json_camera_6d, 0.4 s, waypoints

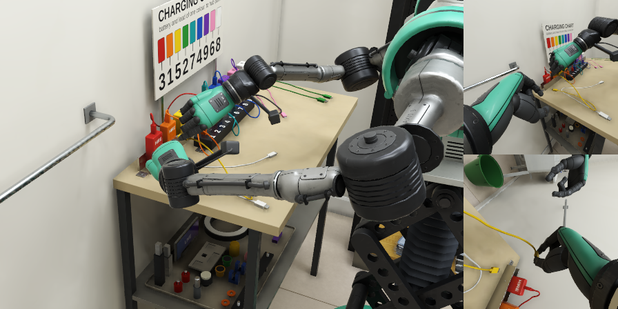R -106 -46 1270, -67 44 60, -46 38 -80, 1, tips 15 35 125, 16 58 126, 7 45 64, -10 43 57, -22 42 52. L -90 36 1100, 17 38 91, 52 75 -41, 15, tips 15 -26 124, 15 -68 125, 6 -43 74, -10 -40 66, -21 -39 59. Base. Camera 744, 4 -87 -50
{"right": {"position": [-0.106, -0.046, 1.270], "rotation": [0.582, 0.812, 0.050, -0.463, 0.381, -0.801], "gripper": 0.001, "thumb": [0.015, 0.035, 0.125], "index": [0.016, 0.058, 0.126], "middle": [0.007, 0.045, 0.064], "ring": [-0.010, 0.043, 0.057], "little": [-0.022, 0.042, 0.052]}, "left": {"position": [-0.090, 0.036, 1.100], "rotation": [0.837, -0.542, 0.074, 0.520, 0.748, -0.413], "gripper": 0.015, "thumb": [0.015, -0.026, 0.124], "index": [0.015, -0.068, 0.125], "middle": [0.006, -0.043, 0.074], "ring": [-0.010, -0.040, 0.066], "little": [-0.021, -0.039, 0.059]}, "base": [0.000, 0.000, 0.000]}

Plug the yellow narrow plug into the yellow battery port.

{"right": {"position": [-0.087, -0.079, 1.321], "rotation": [0.520, 0.831, -0.198, -0.694, 0.276, -0.665], "gripper": 0.000, "thumb": [0.016, 0.051, 0.118], "index": [0.018, 0.042, 0.120], "middle": [0.007, 0.045, 0.063], "ring": [-0.010, 0.044, 0.056], "little": [-0.021, 0.041, 0.051]}, "left": {"position": [-0.090, 0.036, 1.100], "rotation": [0.837, -0.542, 0.074, 0.520, 0.747, -0.414], "gripper": 0.015, "thumb": [0.015, -0.026, 0.124], "index": [0.015, -0.068, 0.126], "middle": [0.006, -0.043, 0.074], "ring": [-0.010, -0.040, 0.066], "little": [-0.021, -0.039, 0.059]}, "base": [0.000, 0.000, 0.000]}
